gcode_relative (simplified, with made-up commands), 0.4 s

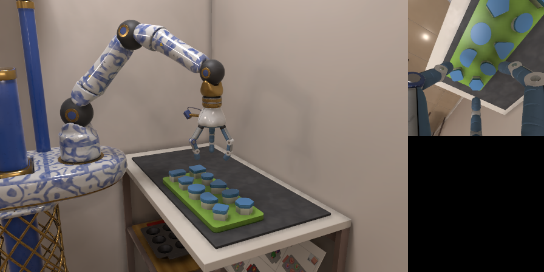R 408 -367 198, 0 0 -100, 100 4 0, 83, tips 0 -50 146, 43 24 147, -43 25 147. Base. Camera -76 -1296 542, 43 86 -27, 90 -44 0

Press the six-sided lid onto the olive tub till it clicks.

G91 G1 X-53.4 Y82.8 Z6.2 A-0.2 B-0.3 C-0.2 S84.0
